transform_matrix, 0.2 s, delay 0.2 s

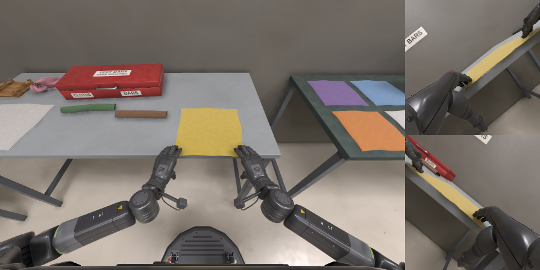R 394 -155 836, 57 13 -81, 79 17 59, 96, tips 15 -13 123, 21 106 124, 4 108 125, -13 107 121, -28 104 102. L 393 109 837, 57 -12 -81, -79 17 -58, 96, tips 15 12 123, 21 -107 124, 4 -108 125, -13 -107 122, -28 -104 102. Base. Head 0 49. Camera 80 0 1396, 64 0 -77, 0 -100 0
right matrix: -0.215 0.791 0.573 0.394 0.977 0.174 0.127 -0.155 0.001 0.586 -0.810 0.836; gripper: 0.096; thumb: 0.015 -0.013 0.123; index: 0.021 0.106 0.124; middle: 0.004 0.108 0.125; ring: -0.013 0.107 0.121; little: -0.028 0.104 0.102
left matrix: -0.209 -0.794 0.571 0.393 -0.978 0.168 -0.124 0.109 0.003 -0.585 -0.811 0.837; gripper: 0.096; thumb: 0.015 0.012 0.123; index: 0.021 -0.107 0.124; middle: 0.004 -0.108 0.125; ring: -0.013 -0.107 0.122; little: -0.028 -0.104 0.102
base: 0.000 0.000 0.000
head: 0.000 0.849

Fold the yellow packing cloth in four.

right matrix: -0.215 0.800 0.560 0.374 0.977 0.175 0.125 -0.155 0.002 0.573 -0.819 0.833; gripper: 0.089; index: 0.021 0.103 0.125; middle: 0.004 0.100 0.127
left matrix: -0.208 -0.802 0.559 0.373 -0.978 0.170 -0.121 0.110 0.002 -0.572 -0.820 0.833; gripper: 0.089; thumb: 0.015 0.013 0.123; index: 0.021 -0.102 0.125; middle: 0.005 -0.101 0.126; little: -0.028 -0.104 0.103
